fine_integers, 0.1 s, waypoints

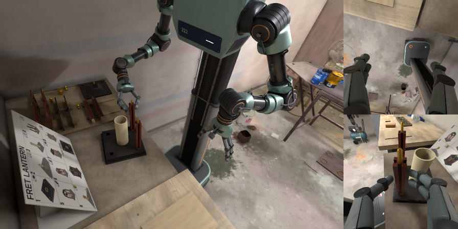R 370 -147 1024, 31 80 -52, 94 -35 4, 31, tips 0 -25 145, 12 24 146, -12 24 147. L 269 287 1055, 0 0 -100, 0 -100 0, 126, tips 0 75 145, 12 -74 147, -12 -74 147. Base. Camera 804 472 1669, -58 -47 -67, -70 71 11
37036,-14730,102401,-19145,-13634,-11123,3132,0,-2457,14521,1152,2372,14643,-1151,2399,14679,26929,28730,105517,31412,-36,-35,12610,0,7513,14545,1152,-7409,14653,-1151,-7409,14653,0,0,0

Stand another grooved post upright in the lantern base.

36874,-15649,103475,-19033,-13572,-11284,3155,0,-2514,14555,1152,2285,14642,-1151,2436,14674,26949,28605,105545,31375,31,5,12610,0,7516,14543,1152,-7410,14652,-1151,-7410,14652,23,-57,-5
